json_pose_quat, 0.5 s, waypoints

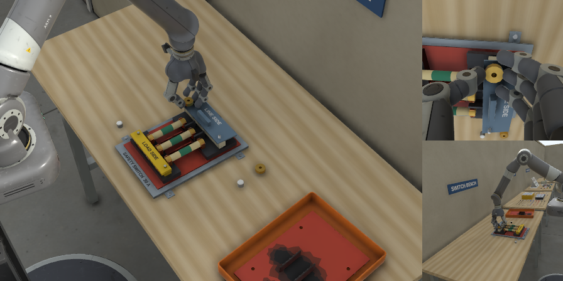R 580 170 953, 0 0 -100, 99 17 0, 24, tips 0 -22 175, 30 14 176, 0 25 179, -30 16 176. Base. Camera 136 -1093 2293, 25 61 -75, 91 -42 -4
{"arm": {"position": [0.580, 0.170, 0.953], "rotation": [0.000, 0.644, 0.765, -0.002], "gripper": 0.024, "thumb": [0.000, -0.022, 0.175], "index": [0.030, 0.014, 0.176], "middle": [0.000, 0.025, 0.179], "ring": [-0.030, 0.016, 0.176]}, "base": [0.000, 0.000, 0.000]}

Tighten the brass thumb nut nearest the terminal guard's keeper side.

{"arm": {"position": [0.581, 0.172, 0.951], "rotation": [0.001, 0.960, 0.279, 0.003], "gripper": 0.009, "thumb": [0.000, -0.015, 0.173], "middle": [0.000, 0.015, 0.176]}}
